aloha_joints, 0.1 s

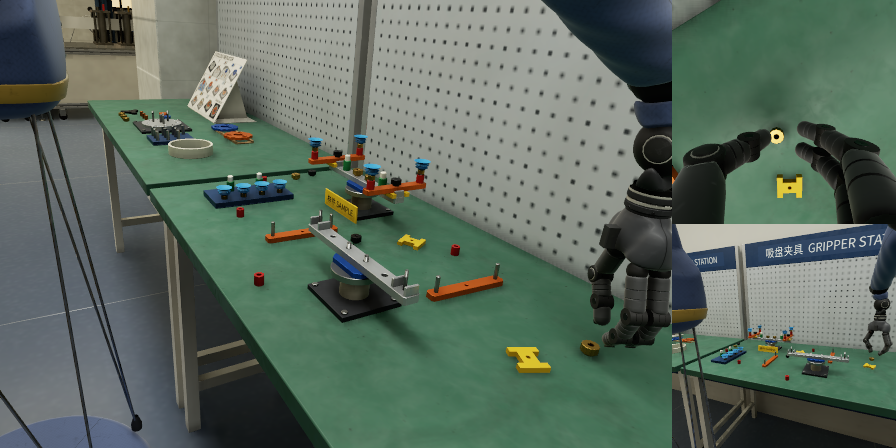R joints 92 53 -124 62 -61 15 -139, 826 -710 62, 0 -1 -100, -47 -88 0, 32, tips 0 -28 176, 15 26 178, -15 26 178. Torso joints 835. Base. Camera 152 -1046 446, 46 80 -38, 88 -48 6
[1.606, 0.932, -2.165, 1.081, -1.063, 0.260, -2.435, 0.21, 0.000, -0.028, 0.176, 0.015, 0.026, 0.178, -0.015, 0.026, 0.178, 0.835, 0.000, 0.000, 0.000]

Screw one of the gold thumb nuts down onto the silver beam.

[1.607, 0.939, -2.158, 1.117, -1.062, 0.239, -2.411, 0.21, 0.000, -0.028, 0.176, 0.015, 0.026, 0.178, -0.015, 0.027, 0.178, 0.835, 0.000, 0.000, 0.000]
